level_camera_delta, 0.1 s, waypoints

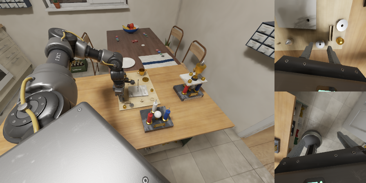R 578 371 53, 0 100 0, 76 0 -65, 110. L -112 590 482, 0 100 0, -6 0 -100, 48. Base. Head 41 48. Camera 636, 0 74 67, 100 0 0

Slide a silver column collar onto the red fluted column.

R500500500 L500518500500500500500 B500500500 E498500
